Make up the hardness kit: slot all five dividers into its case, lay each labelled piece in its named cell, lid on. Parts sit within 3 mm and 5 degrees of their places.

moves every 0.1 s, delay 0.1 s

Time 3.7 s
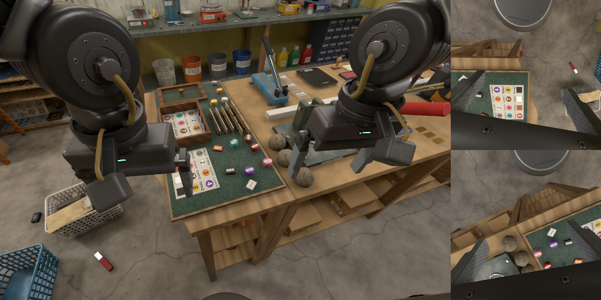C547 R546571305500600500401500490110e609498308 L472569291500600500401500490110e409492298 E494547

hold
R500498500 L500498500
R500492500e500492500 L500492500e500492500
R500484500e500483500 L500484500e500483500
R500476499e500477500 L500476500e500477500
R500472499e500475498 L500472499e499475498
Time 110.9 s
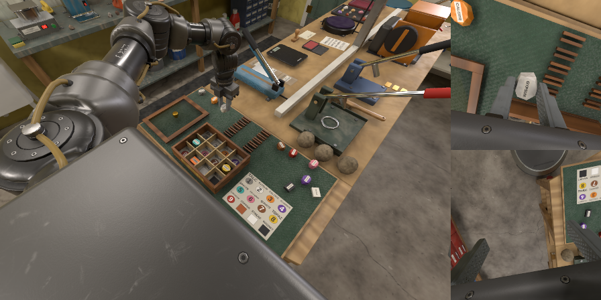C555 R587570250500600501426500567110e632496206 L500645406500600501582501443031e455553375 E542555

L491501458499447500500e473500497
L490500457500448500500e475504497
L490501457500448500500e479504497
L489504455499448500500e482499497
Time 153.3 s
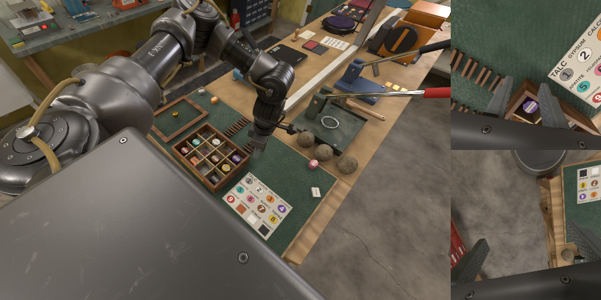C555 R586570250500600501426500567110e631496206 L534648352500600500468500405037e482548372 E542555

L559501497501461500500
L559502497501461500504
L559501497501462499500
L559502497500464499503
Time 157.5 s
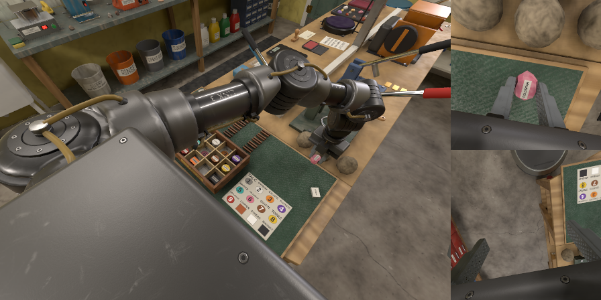C555 R586570250500600501426500567110e631496206 L586652349500600501566501425030e531563337 E542555

L446485506499518501500
L437496508499522501500
L436500508499524500500
L436501508499526500500
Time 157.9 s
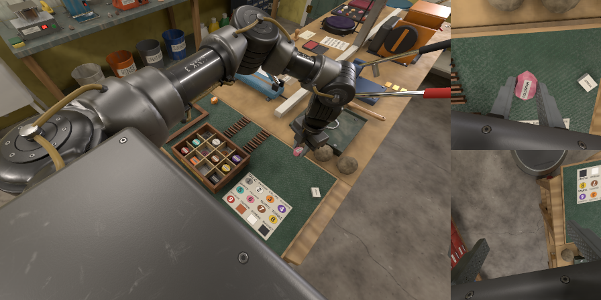C555 R587570250500600501426500567110e632496206 L565645352500600501544501410030e513551357 E542555

L436501508500528501500
L437500508500529501500
L437501507500529501500
L438500507499528501500
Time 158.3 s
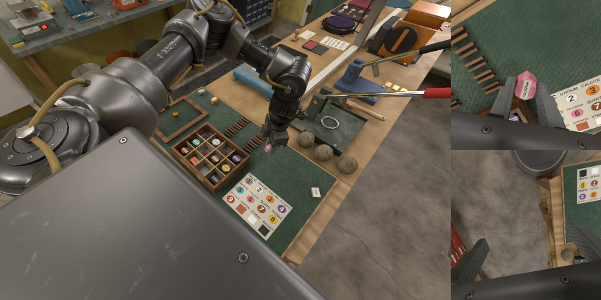C555 R586570250500600501426500567110e631496206 L539646355501600501506501400030e491547369 E542555

L438500508499528501500
L438500508500528500500
L439500508500527500500
L437500508500526501500
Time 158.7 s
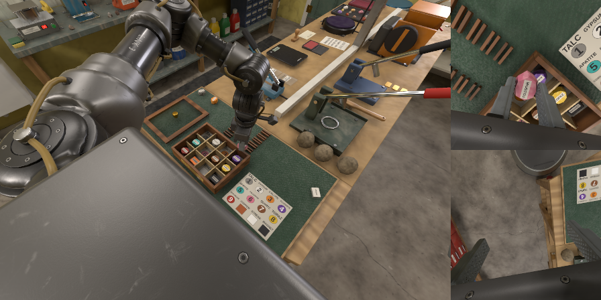C555 R586570250500600500426500567110e631496206 L514646358501600501467501406030e468545375 E542555

L438501508500524501500
L440504507500522500500
L446509506500519500500
L463516505500513501500
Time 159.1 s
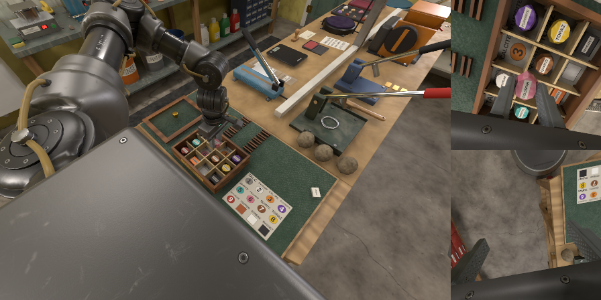C555 R587570250500600501426500567110e632496206 L489647362501600500438501422030e441546374 E542555

L480521503500508501500
L494515501
hold
L501500500
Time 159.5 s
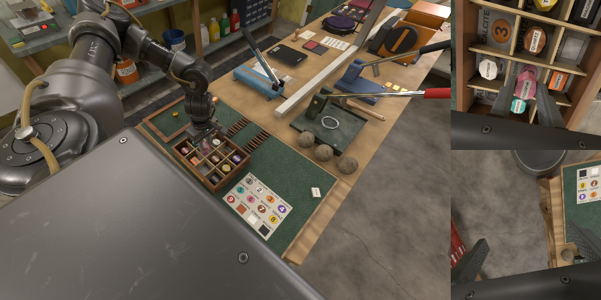C555 R586570250500600500426500567110e631496206 L481653362500600500430500428030e432550372 E542555

hold
hold
hold
L501505501504500495500
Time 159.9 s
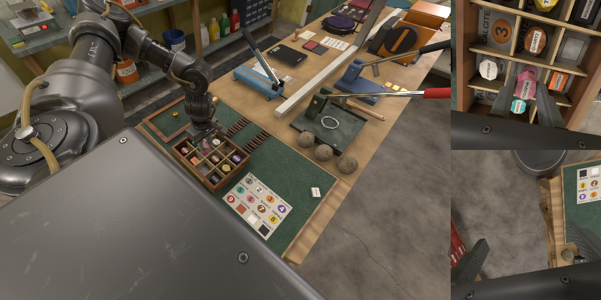C555 R587570250500600501426500567110e632496206 L482653363500600500430500428030e432550372 E542555

L502509501508501491500e479514492
L500510500508500493500e480516494
L499508499e490513497
L499505499501500499500e496505499
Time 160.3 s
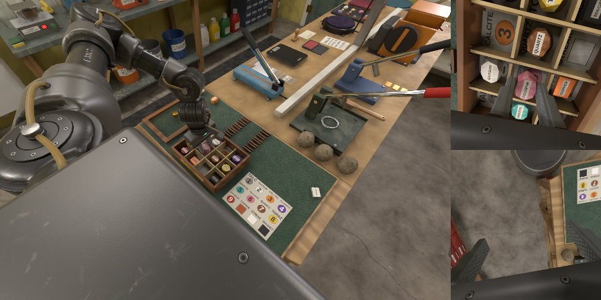C555 R587569250500600500426500567110e632496206 L482657363508599509431512429030e426554370 E542555

L499503498e498502499
L499502499499500501500
L500503499498500502500
L500505500495500504500
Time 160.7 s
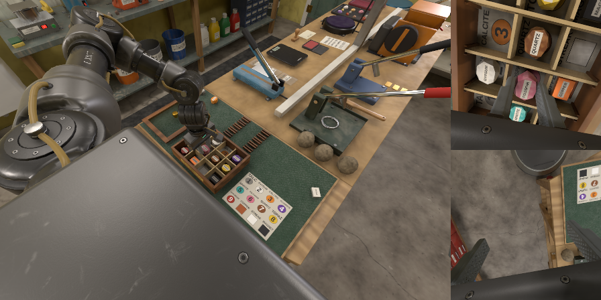C555 R586569250500600500426500567110e631496206 L481658362508599508430511429030e425555370 E542555

L500507500494500506500
L501508500494500506500
L501507500
L500504500
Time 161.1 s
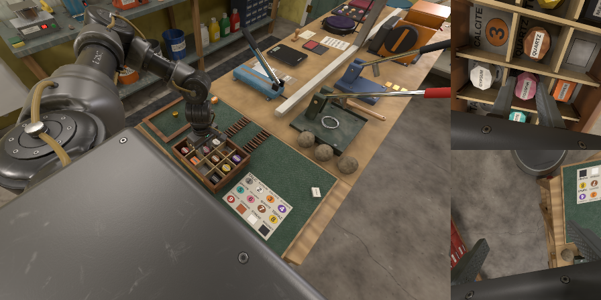C555 R586569250500600501426500567110e631496206 L481661362501600501430501429030e431556372 E542555

L499501500500500500500
hold
hold
hold
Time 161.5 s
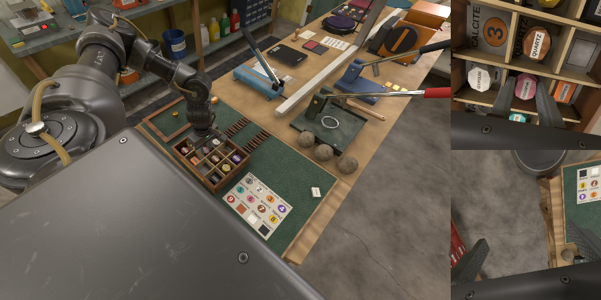C555 R587569250500600501426500567110e632496206 L481662362500600500430500429030e432557372 E542555

L501500500500500500510
L501500500500500500503
hold
hold
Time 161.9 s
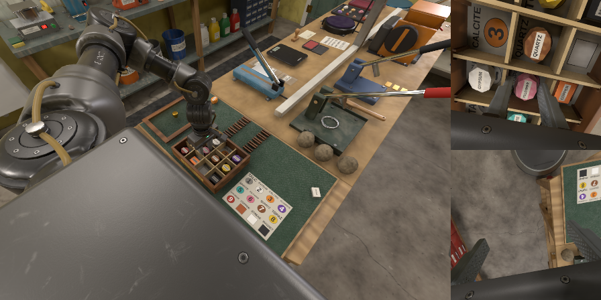C555 R586569250500600501426500567110e631496206 L481662362500600500430500429035e432557372 E542555

hold
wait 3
L500494500
L500487500
L501477499500499500500
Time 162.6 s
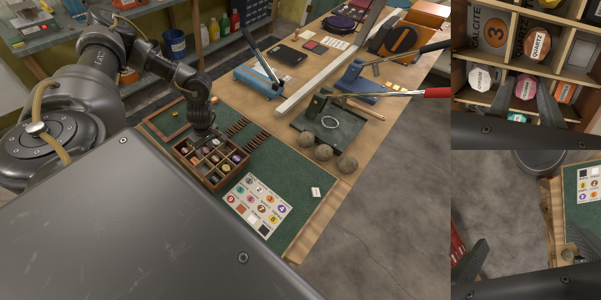C555 R586569250500600500426500567110e631496206 L481661362500600500430500429033e432556372 E542555

L505471497500496500500
L522471491500487500500
L541476484500477501500
L554487478500470501500e562494511
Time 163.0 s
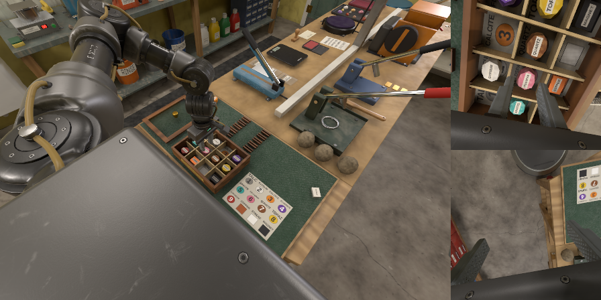C555 R587569250500600500426500567110e632496206 L485651361501600500436501423033e433551372 E542555

L560496476500465500500e571499506
L561501475500461500500
L560502475500459500500
L559502475500457500500
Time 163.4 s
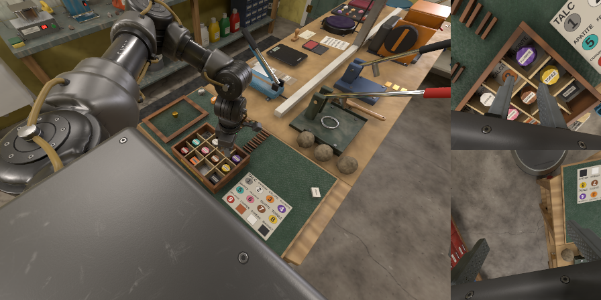C555 R586570250500600501426500567110e631496206 L508648352500600501478501402033e459551375 E542555

L559501475500455499500
L561501475500454499500
L560501476500455500503e559504479
L560501475500456500500e561496474
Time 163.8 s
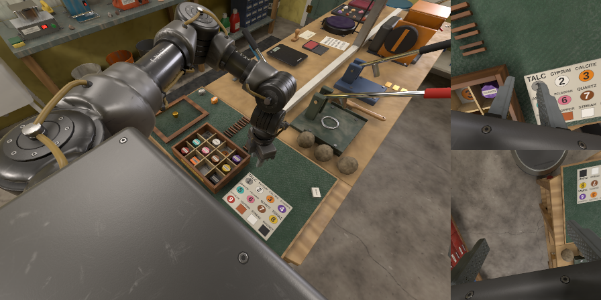C555 R587570250500600500426500567110e631496206 L532648342500600500539500408033e486554371 E542555

L561500475500456499500e557498471
L560501475500458499500e553505468
L558502475500461500500e550505464
L558501476500465500500e549502460
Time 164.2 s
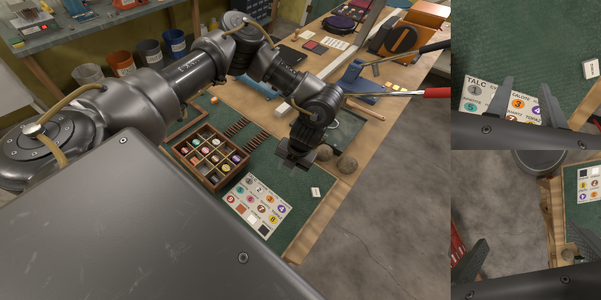C555 R586570250500600500426500567110e631496206 L557649332500600500585500447036e509555359 E542555

L556500478501469499500e545498458
L546501481501477499500e537499462
L535500486501484499500e525502470
L517500493500492499500e513503485
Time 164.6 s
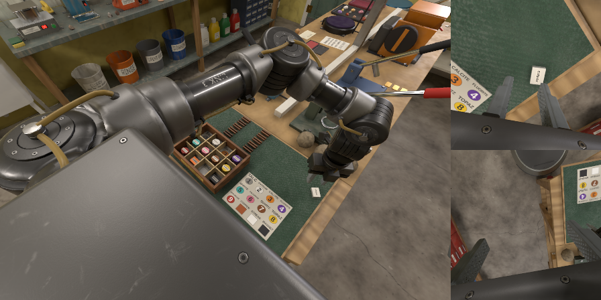C555 R586570250500600500426500567110e631496206 L579649322499600500599501488036e528555342 E542555

L505500499
hold
hold
hold
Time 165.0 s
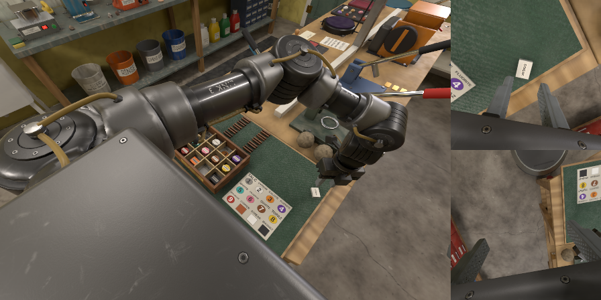C555 R587570250500600501426500567110e632496206 L584650321500600500600500495036e532556338 E542555

L499511499
L498524499
L497533499
L498534500
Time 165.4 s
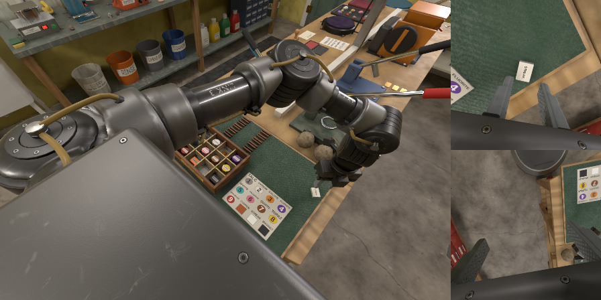C555 R586570250500600501426500567110e631496206 L584654321500600500600500495036e531559338 E542555

L499529500
L500520500
L500510499
hold
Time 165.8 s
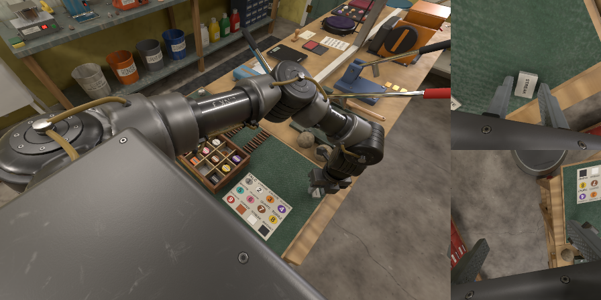C555 R586570250500600500426500567110e631496206 L583666320500600500600500495036e532567335 E542555

L500500500
hold
hold
hold
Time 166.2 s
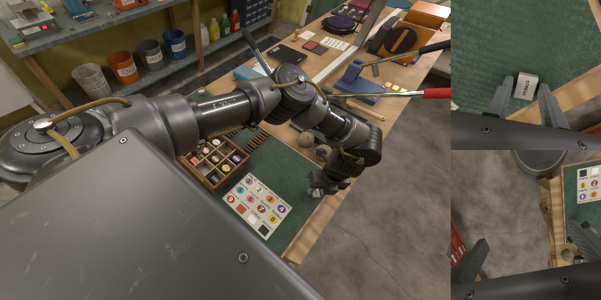C555 R586570250500600501426500567110e631496206 L583667320500600500600500495036e532568335 E542555

L500499500500500500497
L500499500500500500496
hold
L500500500500500500497
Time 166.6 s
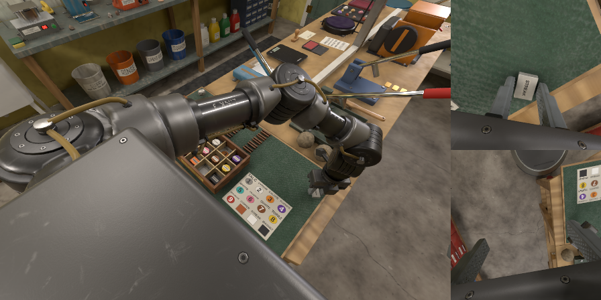C555 R586570250500600501426500567110e631496206 L583667321500600500600500495032e532568335 E542555

hold
L499500500500500500497
hold
L500500500500500500497
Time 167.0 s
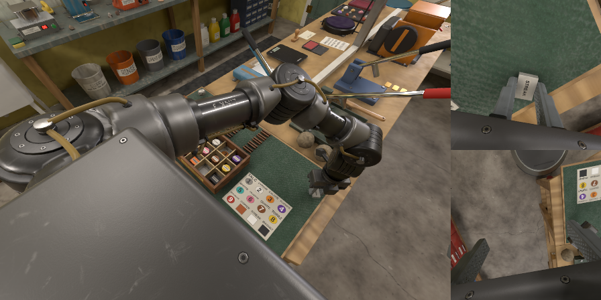C555 R586570250500600501426500567110e631496206 L583667321500600500600500495026e532568335 E542555

hold
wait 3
L500486500500500500496
L498470500
L489457503500497500500
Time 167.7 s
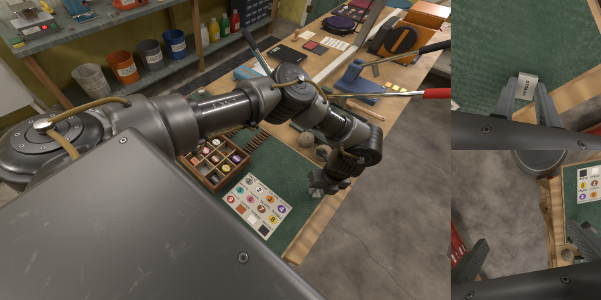C555 R586570250500600501426500567110e631496206 L583665320500600500600500495025e532567335 E542555

L475455505500494501500e483467528
L457469510500491501500e471470536
L443487513500488501500e463482539
L435498514499486500500e455496541
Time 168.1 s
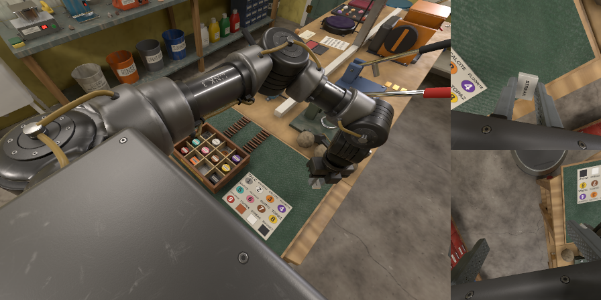C555 R586569250500600501426500567110e631496206 L574648323500600501600500502025e524554346 E542555

L434500514499485500500e451502538
L434501514499483501500e450502534
L435501514500482501500
L435501513500482501500
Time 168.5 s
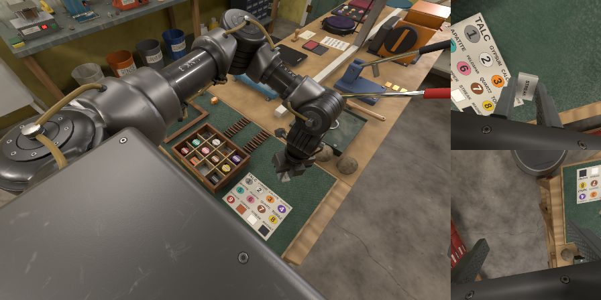C555 R587570250500600501426500567110e632496206 L548648328501600500597499523025e505553362 E542555

L435500513500482501500
L435501513499483501500
L434501514500483500500e438499517
L435500514500484500500
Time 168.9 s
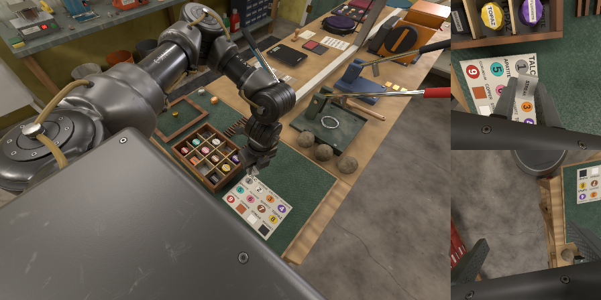C555 R586569250500600501426500567110e631496206 L522648334500600500588500547025e482554372 E542555

L436500514500485501500
L436501513500486501500
L440503512500488500500
L455509509500491500500
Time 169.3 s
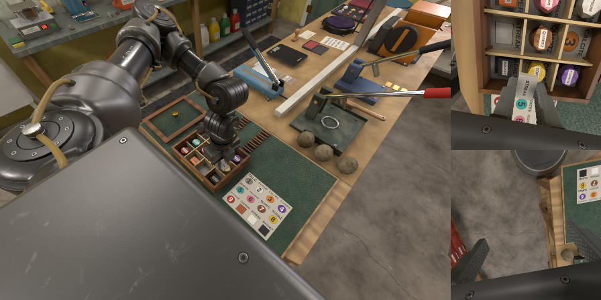C555 R586570250500600501426500567110e631496206 L495648339500600500576500565025e454554375 E542555

L471514506
L487511503500498501500
L497504502
hold
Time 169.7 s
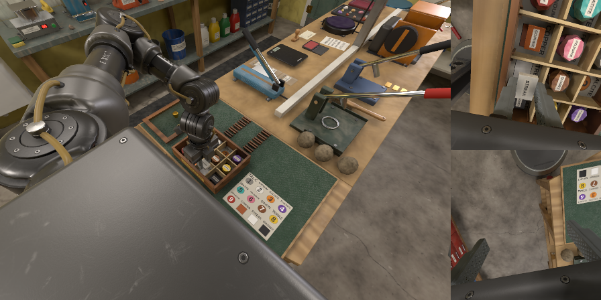C555 R587569250500600501426500567110e632496206 L482653342500600500570500571025e437557373 E542555

hold
hold
L498504500
L498508500
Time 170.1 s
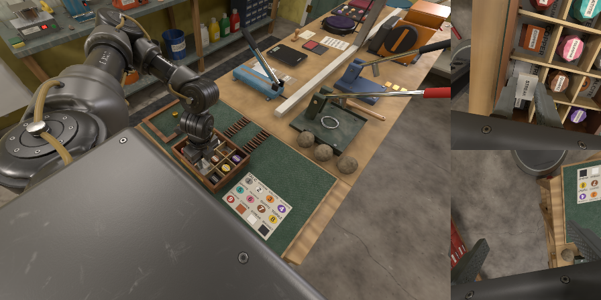C555 R586570250500600501426500567110e631496206 L482653342500600500570500572025e437557373 E542555

L499512500
L500514500
L500517500
L500517500e503509499
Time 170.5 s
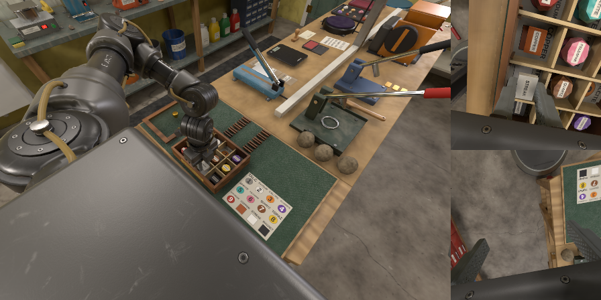C555 R586570250500600501426500567110e631496206 L481657342499600500570500571025e437560373 E542555

L500514500e502506500
L500511500e500505500
L500508500
L500504500
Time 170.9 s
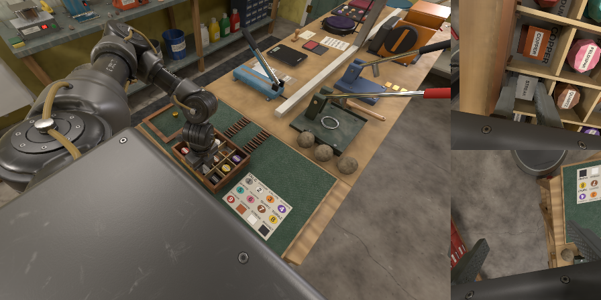C555 R587570250500600501426500567110e631496206 L481664342500600500570500571025e438564372 E542555

L500501500
hold
hold
L500500500500500500510
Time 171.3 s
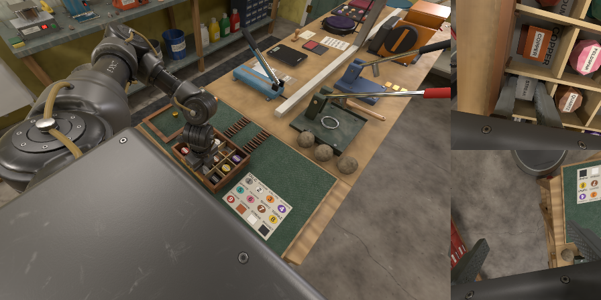C555 R586570250500600501426500567110e631496206 L481664342500600500570500571025e438564372 E542555

L500500500500500500503
hold
hold
hold
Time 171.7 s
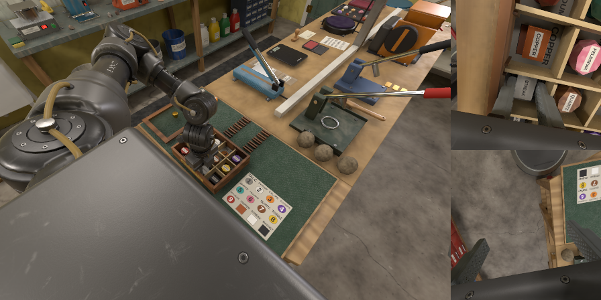C555 R586570250500600500426500567110e631496206 L481664342500600500570500572028e438564372 E542555

hold
hold
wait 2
L500494499
L500487499
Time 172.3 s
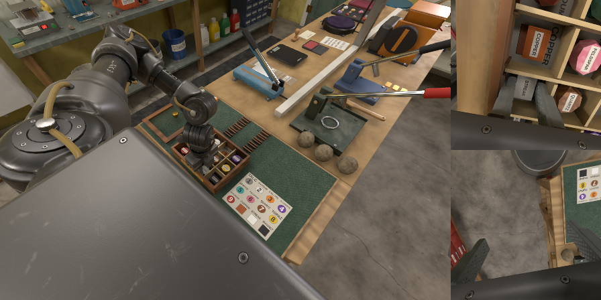C555 R586570250500600500426500567110e631496206 L481664342500600500570500572028e438564372 E542555

L500477500
L500470504500501500503
L501466519501507501500
L501468537503513503505
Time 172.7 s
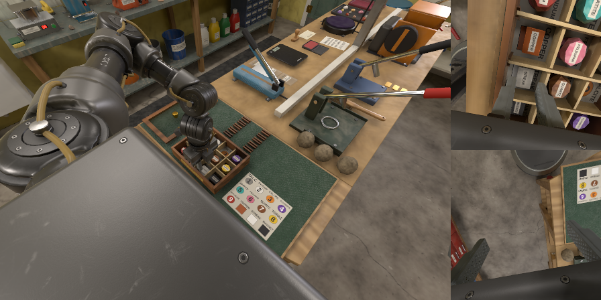C555 R586570250500600501426500567110e631496206 L481654343500600500571500570031e436559373 E542555

L501480553504519504500e492480499
L502493562505522504500e494486500
L502501567506525503500
L503502568507527503505
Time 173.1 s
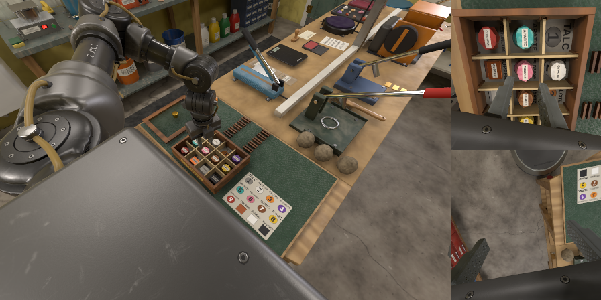C555 R586570250500600501426500567110e631496206 L482648366496600507588500548033e433551372 E542555

L503502567508528502500
L504501567509529502500
L503501567509529501500e502498499
L504501568509529500505e501497501
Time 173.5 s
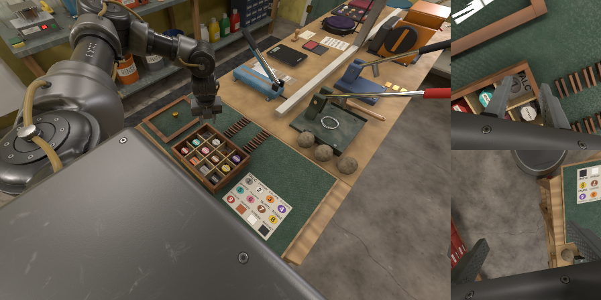C555 R587570250500600501426500567110e632496206 L483648393498598518599500511038e432550372 E542555

L504501568508529499500
L505501567508527499500
L505501567508525498500
L505501564507522497504
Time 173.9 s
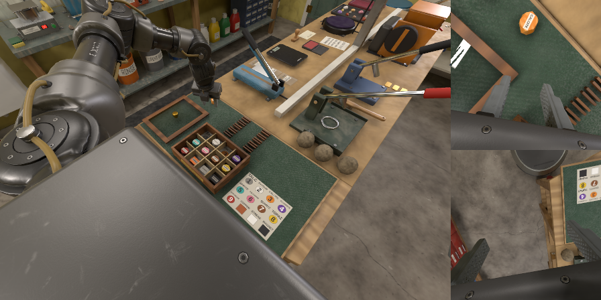C555 R587570250500600501426500567110e632496206 L485648420508596527596500472043e434550373 E542555

L504501551505516498500
L504500537504510499500
L502501519502505499500
hold
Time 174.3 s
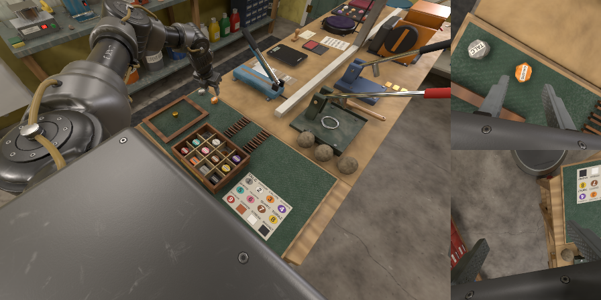C555 R586570250500600501426500567110e631496206 L486649439516594530588500453047e442553374 E542555

L500500501
L500500500501500500500
hold
hold
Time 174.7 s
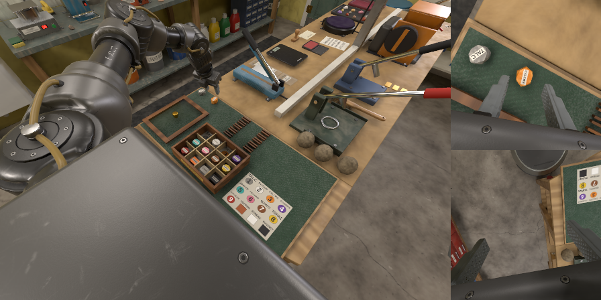C555 R587570250500600501426500567110e632496206 L486649440516594530588500452047e443554374 E542555

L502512502500500500494
L503524504
L503533505
L503534505
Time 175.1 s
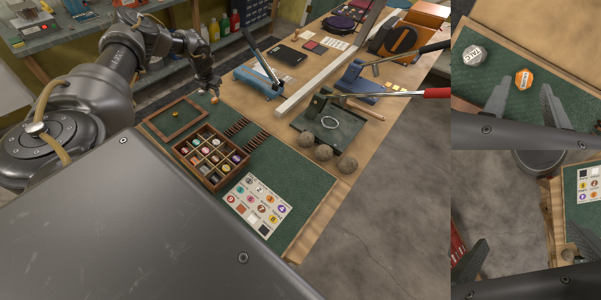C555 R587570250500600501426500567110e631496206 L487655441516594530588500452041e446557375 E542555

L502529503
L501520501
L500510500
hold
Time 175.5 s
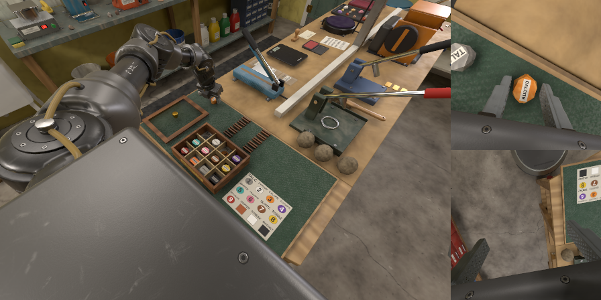C555 R586570250500600500426500567110e631496206 L488666442516594530588500452041e452566374 E542555

hold
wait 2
L500500500500500500497
hold
hold
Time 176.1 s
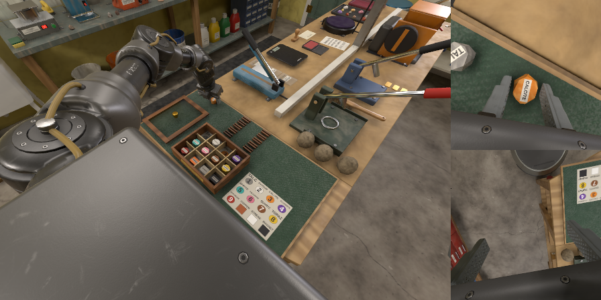C555 R586570250500600500426500567110e631496206 L488666442517594530588500452041e452567373 E542555

L500499499500500500497
hold
L500500500500500500497
hold
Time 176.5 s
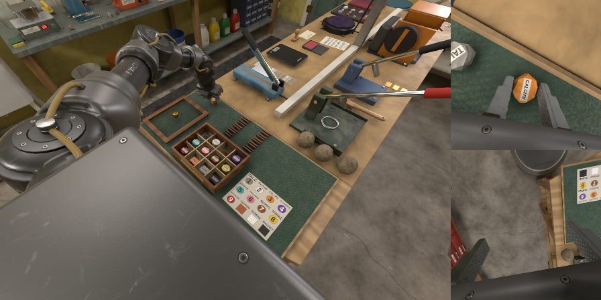C555 R586570250500600501426500567110e631496206 L488666442517594530588500452035e452567374 E542555

L500500500500500500497
hold
L499499500500500500497
hold
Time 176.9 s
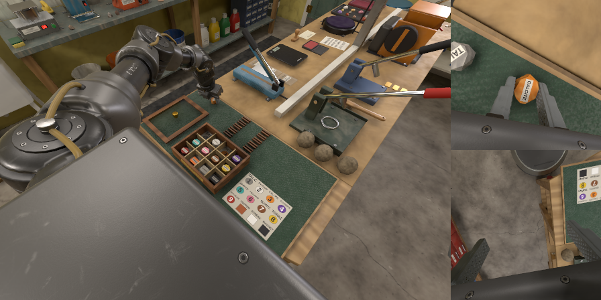C555 R586570250500600500426500567110e631496206 L488666442517594530588500452030e452567374 E542555

hold
hold
hold
L507494493
L515489485
